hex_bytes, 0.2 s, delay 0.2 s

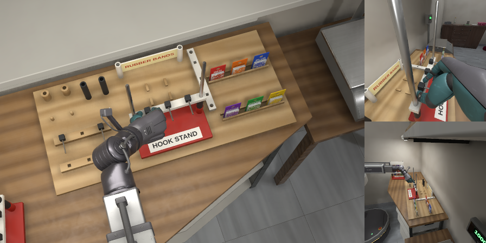R -86 1171 488, -16 78 60, 95 -3 30, 9, tips 15 28 122, 15 68 123, 6 36 86, -9 31 78, -18 32 70. Camera 1324, 1 93 37, 100 -1 0

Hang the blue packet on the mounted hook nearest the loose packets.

7F888973B83B7A0736F3380280980080F808801800800800800800800800800800
